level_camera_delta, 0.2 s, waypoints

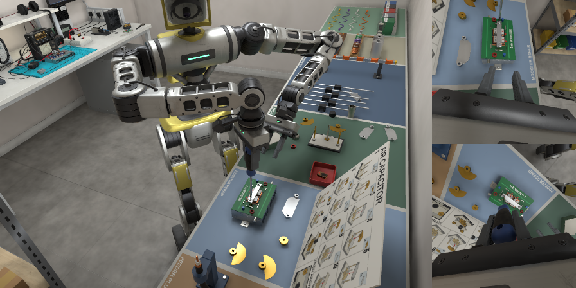R 57 554 646, 0 100 0, -38 0 92, 33. L 133 660 805, -43 71 -56, -79 0 61, 34. Base. Camera 772, -4 60 80, 100 7 0

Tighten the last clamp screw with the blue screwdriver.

R499499501500446500490 L500500500500499500500 B500500500
